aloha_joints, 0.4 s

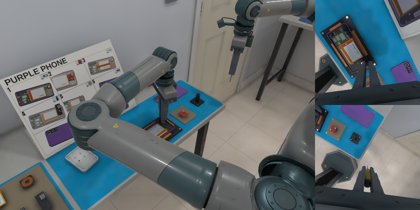R joints 122 57 -102 124 -67 93 -136, 462 -287 999, 0 0 -100, 37 -93 0, 14. L joints 94 21 -87 104 -86 93 -30, 556 35 886, 0 0 -100, 92 -39 0, 10. Torso joints 582. Base. Camera 83 537 1545, 53 -53 -66, -70 -71 0
[1.638, 0.374, -1.526, 1.821, -1.493, 1.622, -0.519, 0.08, 2.133, 0.991, -1.782, 2.170, -1.177, 1.621, -2.365, 0.11, 0.582, 0.000, 0.000, 0.000]

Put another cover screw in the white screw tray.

[1.625, 0.376, -1.509, 1.830, -1.504, 1.638, -1.007, 0.08, 2.133, 0.991, -1.782, 2.170, -1.177, 1.621, -2.365, 0.00, 0.582, 0.000, 0.000, 0.000]
